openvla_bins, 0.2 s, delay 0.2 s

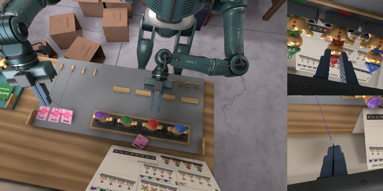R -306 16 485, 6 81 58, 99 -11 5, 1. L 45 53 637, -16 98 9, 99 16 -5, 18. Base. Camera 746, 1 -35 -94

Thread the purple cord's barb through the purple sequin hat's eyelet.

154 146 114 124 145 138 0 95 121 123 117 130 137 64 128 128 128
